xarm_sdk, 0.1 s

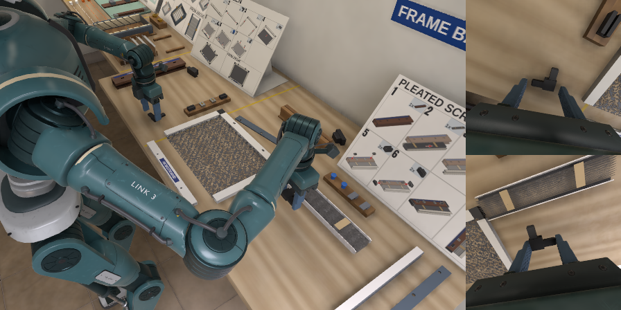R 469 -367 937, 0 0 -100, -6 -100 0, 47. L 343 205 877, 0 0 -100, 18 -98 0, 64. Base. Camera 77 -716 1577, 39 60 -70, 84 -54 1
right.set_servo_cartesian([469.0, -367.0, 936.6, 179.9, 0.0, -3.4])
right.set_gripper_position(365)
left.set_servo_cartesian([342.8, 204.7, 876.9, -179.8, 0.1, 10.5])
left.set_gripper_position(492)
base.move(0.0, 0.0, 0.0)

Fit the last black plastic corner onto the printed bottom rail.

right.set_servo_cartesian([469.0, -367.0, 936.7, 179.9, -0.1, -3.4])
right.set_gripper_position(288)
left.set_servo_cartesian([342.8, 204.7, 865.9, -179.8, 0.0, 10.5])
base.move(-0.2, 0.2, 0.0)
